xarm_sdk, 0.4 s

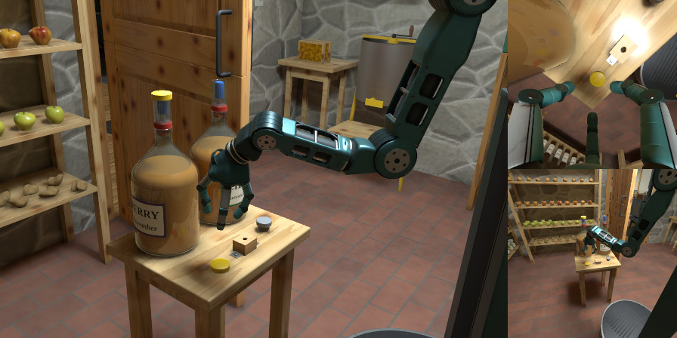R 521 53 136, 15 0 -99, -93 34 -14, 63, tips 0 -40 153, 34 20 153, -34 20 152. Base. Camera 298 989 656, 15 -91 -39, -98 -17 3
arm.set_servo_cartesian([521.0, 52.7, 135.6, -171.9, 3.0, -109.4])
arm.set_gripper_position(361)
arm.move_thumb(0.0, -39.7, 152.5)
arm.move_index(34.5, 19.9, 152.6)
arm.move_middle(-34.2, 19.7, 152.2)
base.move(0.0, 0.0, 0.0)

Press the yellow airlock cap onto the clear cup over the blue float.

arm.set_servo_cartesian([521.0, 66.5, 69.5, -180.2, 0.1, -106.5])
arm.move_thumb(0.0, -39.8, 152.5)
arm.move_index(34.5, 20.1, 152.6)
arm.move_middle(-34.0, 19.5, 152.1)
base.move(0.1, 0.0, 0.0)
